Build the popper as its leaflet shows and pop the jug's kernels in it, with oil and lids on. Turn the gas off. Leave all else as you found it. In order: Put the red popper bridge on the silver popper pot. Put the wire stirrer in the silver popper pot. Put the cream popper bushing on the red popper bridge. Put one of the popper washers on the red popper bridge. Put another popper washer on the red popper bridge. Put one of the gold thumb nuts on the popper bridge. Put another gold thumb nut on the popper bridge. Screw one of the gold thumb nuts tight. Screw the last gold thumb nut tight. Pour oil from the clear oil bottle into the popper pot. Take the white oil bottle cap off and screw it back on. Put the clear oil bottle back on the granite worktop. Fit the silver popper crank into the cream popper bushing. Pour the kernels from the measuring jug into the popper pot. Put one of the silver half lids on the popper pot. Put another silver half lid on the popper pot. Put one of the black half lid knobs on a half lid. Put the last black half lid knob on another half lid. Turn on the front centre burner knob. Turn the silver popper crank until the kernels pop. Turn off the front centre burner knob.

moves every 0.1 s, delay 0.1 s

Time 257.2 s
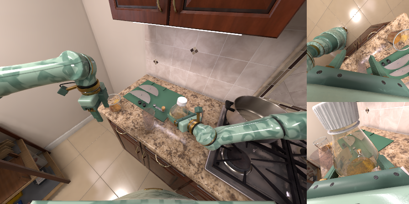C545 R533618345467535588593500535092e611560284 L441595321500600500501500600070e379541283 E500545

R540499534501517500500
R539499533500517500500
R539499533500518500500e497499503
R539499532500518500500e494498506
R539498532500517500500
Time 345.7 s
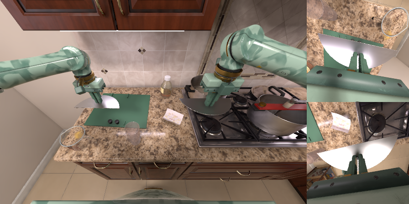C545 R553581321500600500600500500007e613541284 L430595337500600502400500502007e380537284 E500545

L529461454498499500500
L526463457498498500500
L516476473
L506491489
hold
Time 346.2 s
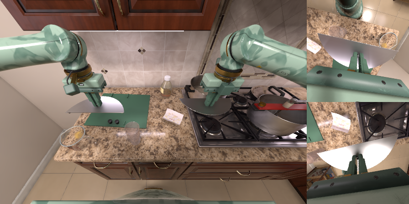C545 R553581321500600500600500500007e613541284 L440581320500600500400500500007e379527281 E500545

L500500500
hold
B500498500
B500494500
B500491500
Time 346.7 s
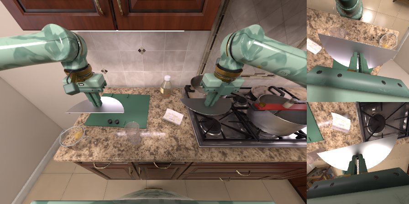C545 R554581321500600500600500500007e613541284 L440581320500600500400500500007e380527281 E500545

B500487500
B500483500
B500479500
B500476500
B499472500
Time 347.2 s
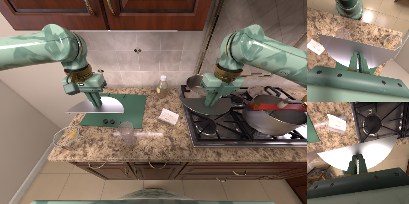C545 R553581321500600500600500500007e613541284 L440581320500600500400500500007e379527281 E500545

B499468500
B500465500
B500462500
B500460500
B500457500
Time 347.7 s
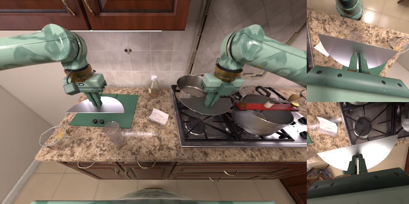C545 R553581321500600500600500500007e613541283 L440581320500600500400500500007e379527281 E500545

B499453500
B499450500
B500449500
B500447500
B499445500
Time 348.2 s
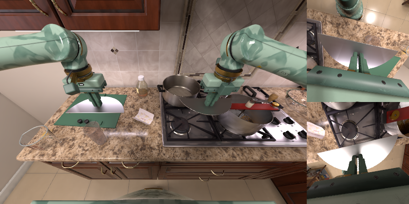C545 R553581321500600500600500500007e613541284 L440581320500600500400500500007e379527281 E500545

B499443500
B499442500
B500442500
B500440500
B499439500
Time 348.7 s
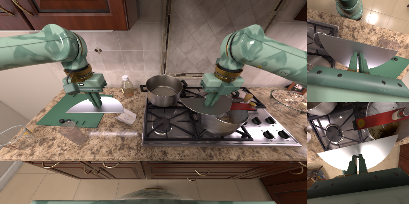C545 R553581321500600500600500500007e613541284 L440581320500600500400500500007e379527281 E500545

B499439500
B500439500
B500440500
B499439500
B499441500
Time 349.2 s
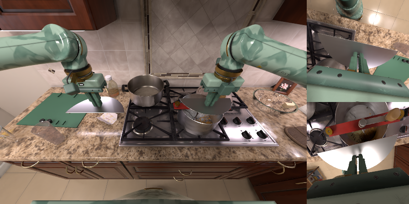C545 R553581321500600500600500500007e613541283 L440581320500600500400500500007e379527281 E500545

B499442500
B500443499
B500444500
B499445500
B499448500
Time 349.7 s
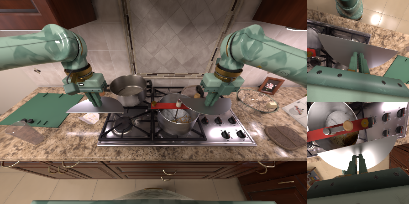C545 R553581321500600500600500500007e613541283 L440581320500600500400500500007e379527281 E500545

B500450500
B500452500
B500454500
B500457500
B499460500
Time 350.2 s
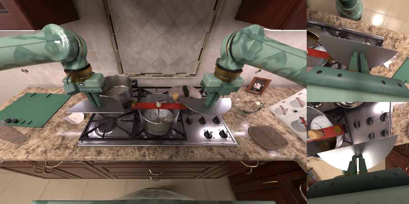C545 R553581321500600500600500500007e613541283 L440581320500600500400500500007e379527281 E500545

B499463500
B500466500
B500470500
B500474500
B500476500
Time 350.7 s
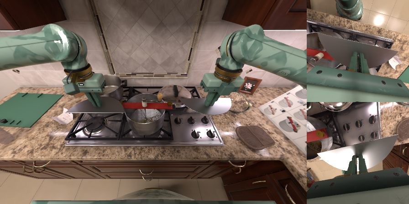C545 R553581321500600500600500500007e613541283 L440581320500600500400500500007e379527281 E500545

B500480500
B499484500
B499489500
B500492500
hold
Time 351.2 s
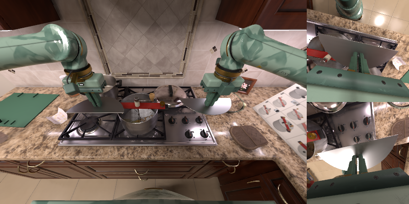C545 R553581321500600500600500500007e613541284 L440581320500600500400500500007e379527281 E500545

hold
hold
hold
hold
hold
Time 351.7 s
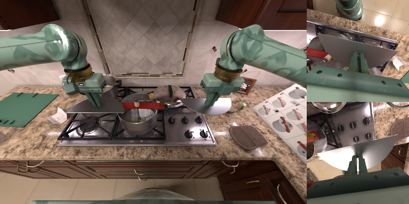C545 R553581321500600500600500500007e613541284 L440581320500600500400500500007e379527281 E500545

L514499519
L528499539500501500500
L536499548
L537499548
L536498547502501500500
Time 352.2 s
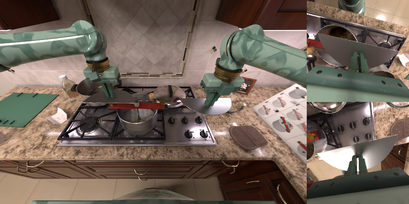C545 R553581321500600500600500500007e613541283 L453581338500600498400500501007e396526295 E500545

L535498546
L535498547502501499500
L535501546
L528513534
L519526518
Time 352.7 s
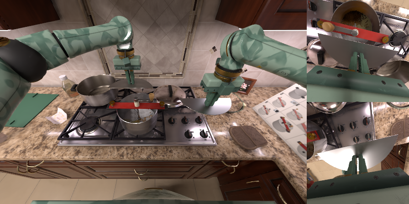C545 R553581321500600500600500500007e613541283 L470583361500600499400500502007e424531306 E500545

L508536504
L502538495501501500500
L499528494
L500515496
L500508497
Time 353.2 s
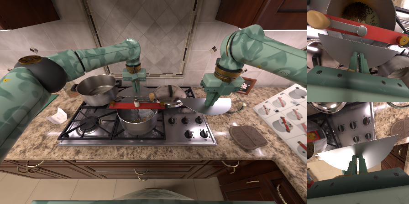C545 R553581321500600500600500500007e613541283 L473599361500600500400500503007e425539307 E500545

L500506497
L500504498
hold
hold
hold
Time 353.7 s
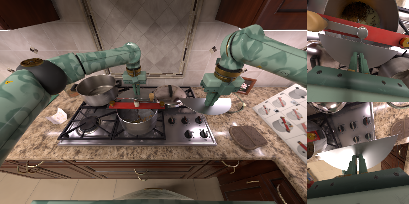C545 R553581321500600500600500500007e613541283 L473601361500600500400500503007e425541307 E500545

hold
hold
L499499499
hold
hold
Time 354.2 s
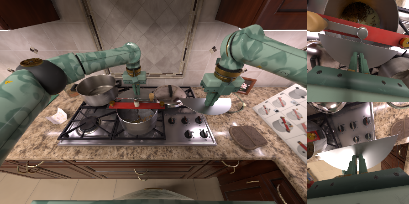C545 R553581321500600500600500500007e613541283 L473601361500600500400500503007e424541307 E500545

hold
L502507495498500499500
L503514492496500499500
L502513493
L501508497
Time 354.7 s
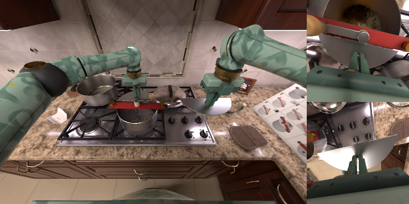C545 R553581321500600500600500500007e613541283 L473605359501600496400501503007e425543307 E500545

L500505499
L500505500
L500504501
L500503502
L500502503
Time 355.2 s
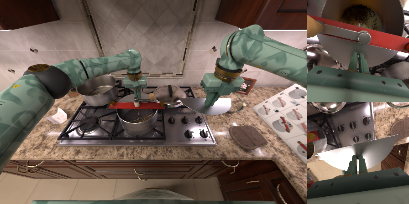C545 R553581321500600500600500500007e613541284 L474607359501600496400501503007e425544307 E500545

L500503503
L500504501501500500500
L500503500502500500500
L499503499503500500500
L499504499503500500500
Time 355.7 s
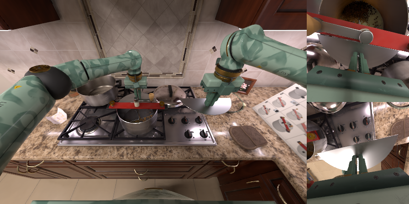C545 R553581321500600500600500500007e613541284 L474608360501600500400501503007e425545307 E500545

hold
hold
hold
L499500499
L499499499500500500523
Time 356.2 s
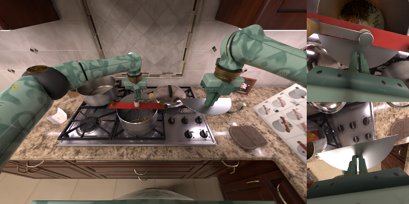C545 R553581321500600500600500500007e613541284 L474608360501600501400501503007e423545307 E500545

hold
hold
hold
L501496499
L500481499
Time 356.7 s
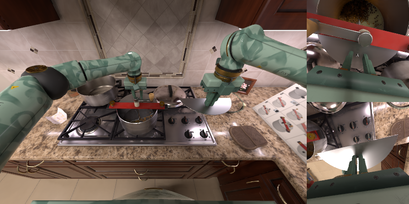C545 R553581321500600500600500500007e613541284 L474608360501600501400501503030e423545307 E500545

R496499499 L500463499500499500500
R478500500 L500454499
R458502501 L499455497499501500500
R446502502500501500500 L491462490499510500500
R444502502 L481471480499521501500
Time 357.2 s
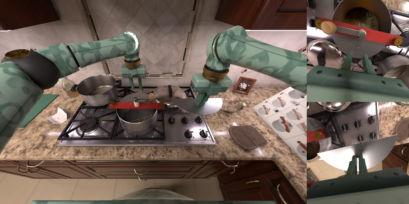C545 R538582322500600500600500500007e602540292 L472587358501600501400501508030e421533306 E500545

R445502501 L472485470499533501500
R446502500 L468497462499542500500
R445502500 L465503459499546500500
R445502501500501500500 L465504459500546500500
R446501502 L465504459500547501500
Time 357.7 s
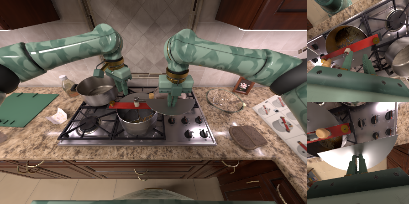C545 R510583323501600500600499499007e578538304 L456584339501600501431500573030e397536297 E500545

R446501502501501501500e451503510 L465505459499547501500
R446502501 L465504458499547501500
R447503501 L468504461499543501500
R449508503 L480503475499527501500
R456515506500501501500
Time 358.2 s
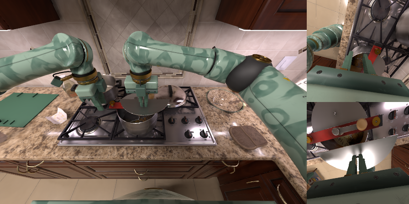C545 R482586325501600500600499498007e551539308 L440585321500600501499499600030e379542284 E500545

R473526510 L500501499499502500500
R490532512
R498525508501500501500
R500514503
R500508501
